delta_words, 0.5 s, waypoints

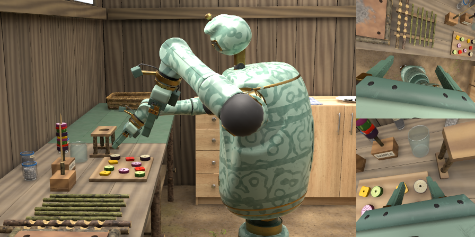R -277 503 1971, -68 73 -6, -6 2 100, 56. L -77 260 1256, -35 90 26, 16 -21 96, 110. Base. Camera 586, 0 19 98, 100 1 0

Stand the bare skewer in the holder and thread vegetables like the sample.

R right 2 down 4 away 6 cw 1 open 3 L up 1 tipaway 0 B500500500
